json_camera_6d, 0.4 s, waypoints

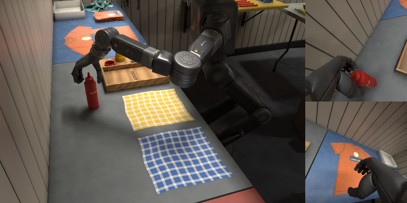R -127 -589 1623, 0 82 57, -99 -9 12, 54, tips 15 12 124, 21 81 126, 4 81 125, -12 82 122, -28 84 109. L -261 -92 1081, 0 82 57, 97 13 -19, 62, tips 15 -8 124, 21 -85 126, 4 -85 126, -12 -86 122, -28 -88 110. Base. Camera 688, 0 -82 -57
{"right": {"position": [-0.127, -0.589, 1.623], "rotation": [-0.147, 0.562, -0.814, -0.989, -0.086, 0.119], "gripper": 0.054, "thumb": [0.015, 0.012, 0.124], "index": [0.021, 0.081, 0.126], "middle": [0.004, 0.081, 0.125], "ring": [-0.012, 0.082, 0.122], "little": [-0.028, 0.084, 0.109]}, "left": {"position": [-0.261, -0.092, 1.081], "rotation": [0.233, -0.554, 0.799, 0.972, 0.134, -0.191], "gripper": 0.062, "thumb": [0.015, -0.008, 0.124], "index": [0.021, -0.085, 0.126], "middle": [0.004, -0.085, 0.126], "ring": [-0.012, -0.086, 0.122], "little": [-0.028, -0.088, 0.110]}, "base": [0.000, 0.000, 0.000]}

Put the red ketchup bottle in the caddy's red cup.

{"right": {"position": [-0.127, -0.589, 1.623], "rotation": [-0.147, 0.562, -0.814, -0.989, -0.087, 0.119], "gripper": 0.054, "thumb": [0.015, 0.012, 0.124], "index": [0.021, 0.081, 0.126], "middle": [0.004, 0.082, 0.125], "ring": [-0.012, 0.082, 0.122], "little": [-0.027, 0.084, 0.109]}, "left": {"position": [-0.261, -0.068, 1.097], "rotation": [0.232, -0.554, 0.799, 0.973, 0.134, -0.190], "gripper": 0.062, "thumb": [0.015, -0.008, 0.124], "index": [0.021, -0.085, 0.126], "middle": [0.004, -0.085, 0.126], "ring": [-0.012, -0.087, 0.122], "little": [-0.028, -0.088, 0.110]}, "base": [0.000, 0.000, 0.000]}
